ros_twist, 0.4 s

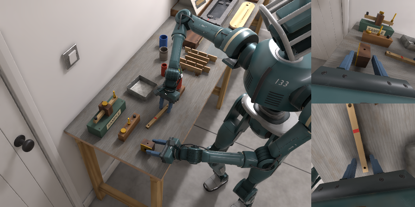R 338 -347 17, 22 7 -97, 29 -96 -1, 40. L 534 -180 42, 45 -82 -34, -88 -48 0, 53. Base. Camera 932 402 1149, -38 -54 -75, -82 58 1

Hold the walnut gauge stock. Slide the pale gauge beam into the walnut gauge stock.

right_twist: {linear: {x: 0.000, y: 0.000, z: -0.001}, angular: {x: 0.00, y: 0.00, z: 0.00}}
right_gripper: {position: 0.000}
left_twist: {linear: {x: 0.000, y: 0.000, z: 0.000}, angular: {x: 0.00, y: 0.00, z: 0.00}}
left_gripper: {position: 0.000}
cmd_vel: {linear: {x: 0.000, y: 0.000}, angular: {z: 0.000}}
